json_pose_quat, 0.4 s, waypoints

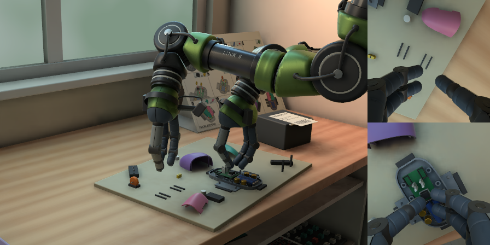R 408 147 52, 1 -2 -100, -43 -90 2, 6, tips 0 -12 146, 12 11 146, -12 11 147. L 469 330 92, 0 0 -100, -35 94 0, 16, tips 0 17 145, 12 -16 147, -12 -16 146. Base. Camera -137 1069 457, 58 -77 -29, -79 -61 3
{"right": {"position": [0.408, 0.147, 0.052], "rotation": [0.010, 0.975, -0.222, 0.009], "gripper": 0.006, "thumb": [0.000, -0.012, 0.146], "index": [0.012, 0.011, 0.146], "middle": [-0.012, 0.011, 0.147]}, "left": {"position": [0.469, 0.330, 0.092], "rotation": [0.001, 0.180, -0.984, 0.002], "gripper": 0.016, "thumb": [0.000, 0.017, 0.145], "index": [0.012, -0.016, 0.147], "middle": [-0.012, -0.016, 0.146]}, "base": [0.000, 0.000, 0.000]}

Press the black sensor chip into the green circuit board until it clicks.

{"right": {"position": [0.408, 0.140, 0.054], "rotation": [0.000, 0.975, -0.222, 0.003], "thumb": [0.000, -0.012, 0.145], "index": [0.012, 0.010, 0.146], "middle": [-0.012, 0.010, 0.146]}}
